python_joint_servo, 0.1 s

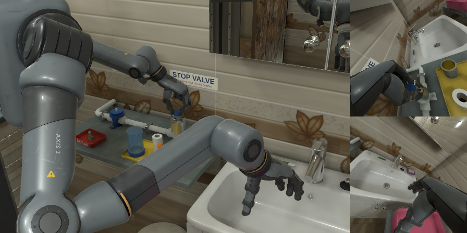R joints -32 35 15 130 38 -63 4, 390 -424 216, 0 1 -100, 100 0 0, 96, tips 17 -13 122, 29 106 123, 6 107 125, -18 107 121. L joints 32 57 -61 99 49 -34 14, 568 184 125, 1 1 -100, -77 64 0, 16, tips 17 -30 123, 25 -63 125, 6 -61 124, -13 -42 57. Torso joints 911. Base. Camera -158 -917 819, 48 74 -48, 82 -57 -5
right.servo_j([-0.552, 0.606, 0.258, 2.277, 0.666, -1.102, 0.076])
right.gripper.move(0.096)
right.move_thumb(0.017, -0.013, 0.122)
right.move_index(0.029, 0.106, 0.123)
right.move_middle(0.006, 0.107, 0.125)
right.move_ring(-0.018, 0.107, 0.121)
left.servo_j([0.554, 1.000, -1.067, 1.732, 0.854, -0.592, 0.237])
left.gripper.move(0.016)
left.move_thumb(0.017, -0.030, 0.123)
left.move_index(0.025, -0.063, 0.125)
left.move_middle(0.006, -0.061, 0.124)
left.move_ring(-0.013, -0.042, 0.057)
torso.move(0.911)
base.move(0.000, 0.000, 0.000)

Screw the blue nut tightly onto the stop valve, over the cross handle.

right.servo_j([-0.552, 0.607, 0.258, 2.278, 0.667, -1.103, 0.077])
left.servo_j([0.730, 1.033, -1.181, 1.651, 1.394, -0.570, -0.367])
left.gripper.move(0.001)
left.move_thumb(0.019, -0.049, 0.117)
left.move_index(0.024, -0.052, 0.121)
left.move_middle(0.006, -0.054, 0.121)
